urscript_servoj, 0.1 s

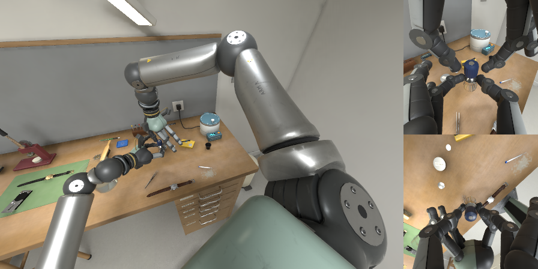R joints 119 26 -122 88 -72 27 -55, 591 -187 229, 1 1 -100, -92 -40 -1, 33, tips 0 -26 145, 23 102 129, 0 24 147, -23 102 129. L joints 34 6 -33 95 -54 -30 130, 588 -178 195, 36 -84 -40, -92 -38 -5, 20, tips 0 19 145, 23 -78 145, 0 -18 146, -23 -78 145. Torso joints 832. Base. Head -39 41. Camera 119 -58 666, 58 -47 -66, -63 -78 0
servoj([2.0848, 0.4510, -2.1270, 1.5310, -1.2612, 0.4682, -0.9585]) # right
rq_move(188) # right
set_thumb([0.000, -0.026, 0.145]) # right
set_index([0.023, 0.102, 0.129]) # right
set_middle([0.000, 0.024, 0.147]) # right
set_ring([-0.023, 0.102, 0.129]) # right
servoj([0.6006, 0.0960, -0.5765, 1.6573, -0.9476, -0.5218, 2.2679]) # left
rq_move(215) # left
set_thumb([0.000, 0.019, 0.145]) # left
set_index([0.023, -0.078, 0.145]) # left
set_middle([0.000, -0.018, 0.146]) # left
set_ring([-0.023, -0.078, 0.145]) # left
set_torso([0.832])
set_base([0.000, 0.000, 0.0000])
set_head([-0.6803, 0.7213])

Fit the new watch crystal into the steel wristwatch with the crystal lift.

servoj([2.0835, 0.4476, -2.1278, 1.5266, -1.2617, 0.4696, -0.9598]) # right
rq_move(189) # right
set_thumb([0.000, -0.026, 0.144]) # right
set_ring([-0.023, 0.102, 0.130]) # right
servoj([0.6013, 0.0967, -0.5754, 1.6551, -0.9487, -0.5192, 2.2678]) # left
rq_move(245) # left
set_thumb([0.000, -0.004, 0.134]) # left
set_middle([0.000, 0.019, 0.125]) # left
set_base([-0.009, -0.011, 0.0002])
